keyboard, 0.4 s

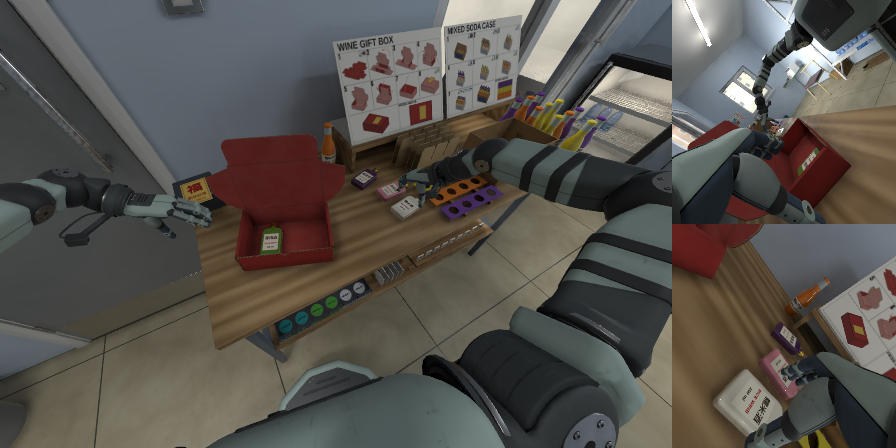R 232 499 504, -1 100 1, -56 -1 83, 78, tips 12 -7 104, 17 82 106, 3 86 105, -11 86 102. L -336 411 307, 34 94 5, -93 35 -11, 81, tips 13 11 103, 18 -89 104, 3 -90 105, -10 -90 102. Base. Camera 1366, 0 79 62, 100 0 0

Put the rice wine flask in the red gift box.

R> a1 f10 s2 q1
